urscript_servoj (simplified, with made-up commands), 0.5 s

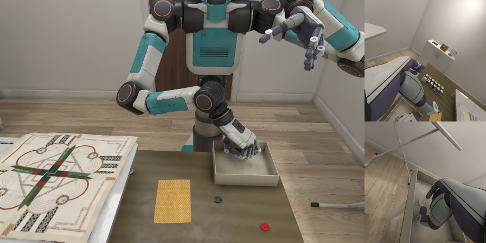R joints 51 20 -55 104 51 -74 -5, 487 72 753, 0 0 -100, 39 92 0, 10, tips 17 27 104, 18 68 105, 7 36 87, -9 31 79, -18 33 70. L joints 70 51 -35 139 43 -92 133, 524 130 1104, 57 -70 -42, -73 -67 13, 93, tips 15 10 122, 21 -103 119, 4 -105 123, -13 -106 119, -28 -101 98. Torso joints 287. Camera 1101 -67 1273, -84 -5 -54, -6 100 -1
right: servoj([0.8833, 0.3431, -0.9538, 1.8222, 0.8917, -1.2927, -0.0842])
right: rq_move(227)
right: set_thumb([0.017, 0.027, 0.104])
right: set_index([0.018, 0.068, 0.105])
right: set_middle([0.007, 0.036, 0.087])
right: set_ring([-0.009, 0.031, 0.079])
right: set_little([-0.018, 0.033, 0.070])
left: servoj([1.2283, 0.8845, -0.6032, 2.4261, 0.7538, -1.6036, 2.3270])
left: rq_move(0)
left: set_thumb([0.015, 0.010, 0.122])
left: set_index([0.021, -0.103, 0.119])
left: set_middle([0.004, -0.105, 0.123])
left: set_ring([-0.013, -0.106, 0.119])
left: set_little([-0.028, -0.101, 0.098])
set_torso([0.287])

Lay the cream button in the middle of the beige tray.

right: servoj([0.8784, 0.3322, -0.9627, 1.8044, 0.8859, -1.2799, -0.0948])
right: rq_move(225)
right: set_thumb([0.017, 0.027, 0.105])
right: set_index([0.017, 0.068, 0.105])
right: set_ring([-0.009, 0.031, 0.078])
